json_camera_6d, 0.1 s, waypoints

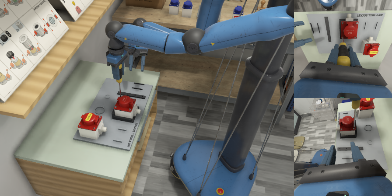R -52 -147 1394, -8 99 -10, -99 -7 8, 47. L -127 -107 1259, 0 72 69, -43 62 -65, 30. Base. Camera 1025, -1 -72 -69
{"right": {"position": [-0.052, -0.147, 1.394], "rotation": [-0.075, -0.110, -0.991, -0.994, -0.070, 0.083], "gripper": 0.047}, "left": {"position": [-0.127, -0.107, 1.259], "rotation": [0.901, 0.299, -0.314, -0.434, 0.624, -0.651], "gripper": 0.030}, "base": [0.000, 0.000, 0.000]}

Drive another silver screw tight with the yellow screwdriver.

{"right": {"position": [-0.053, -0.147, 1.393], "rotation": [-0.074, -0.111, -0.991, -0.995, -0.064, 0.081], "gripper": 0.047}, "left": {"position": [-0.128, -0.105, 1.260], "rotation": [0.430, 0.627, -0.650, -0.903, 0.302, -0.306], "gripper": 0.000}, "base": [0.000, 0.000, 0.000]}
